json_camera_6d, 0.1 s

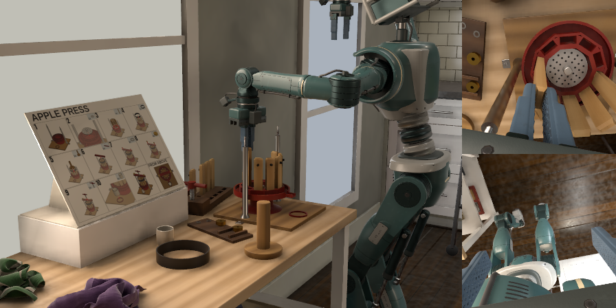R 417 -450 2423, 0 98 21, 52 -18 84, 110. L 49 -21 1912, 0 98 22, 76 -14 63, 10. Base. Camera 601, 0 -98 -21
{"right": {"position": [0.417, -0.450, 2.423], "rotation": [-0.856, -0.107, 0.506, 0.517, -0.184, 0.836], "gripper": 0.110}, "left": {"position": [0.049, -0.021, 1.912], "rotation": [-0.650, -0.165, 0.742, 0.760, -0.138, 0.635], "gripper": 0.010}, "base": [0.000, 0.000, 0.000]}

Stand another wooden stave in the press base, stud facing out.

{"right": {"position": [0.417, -0.450, 2.423], "rotation": [-0.856, -0.107, 0.506, 0.517, -0.184, 0.836], "gripper": 0.110}, "left": {"position": [0.051, -0.010, 1.911], "rotation": [-0.650, -0.160, 0.743, 0.760, -0.144, 0.634], "gripper": 0.007}, "base": [0.000, 0.000, 0.000]}
